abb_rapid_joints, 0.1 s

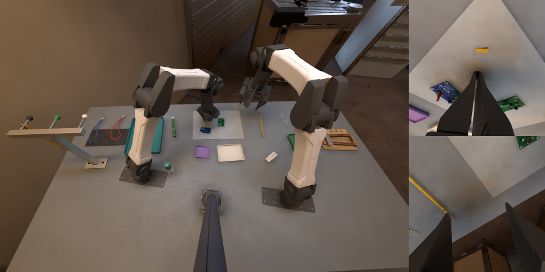R joints 22 33 64 73 90 36, 441 -122 109, 16 5 -99, 23 97 9, 75. L joints 33 33 85 65 79 -103, 402 88 16, -16 -14 -98, 70 -71 -1, 4. Camera -91 11 631, 53 8 -84, 15 -99 0
T_ROB_R: MoveAbsJ [21.8,33.1,63.8,73.4,90.5,35.6], vmax, fine, tool0;
T_ROB_R: g_MoveTo 75.0;
T_ROB_L: MoveAbsJ [32.9,32.7,85.2,65.4,78.5,-103.0], vmax, fine, tool0;
T_ROB_L: g_MoveTo 4.1;

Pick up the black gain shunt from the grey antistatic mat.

T_ROB_L: MoveAbsJ [32.9,32.5,82.0,68.9,78.5,-103.0], vmax, fine, tool0;
T_ROB_L: g_MoveTo 0.0;
